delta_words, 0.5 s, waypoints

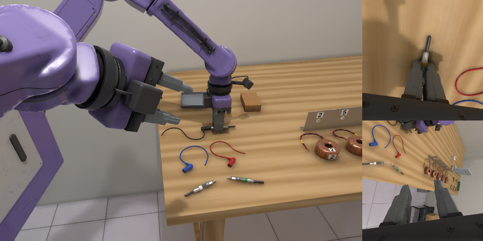R -18 204 341, 59 58 56, 42 -82 40, 40. L 94 482 653, 0 100 0, 10 0 -100, 9. Camera 494, -2 57 82, 100 4 0

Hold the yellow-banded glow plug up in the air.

R right 2 down 5 away 4 L left 1 up 19 near 2 tipnear 1 ccw 2 close 9
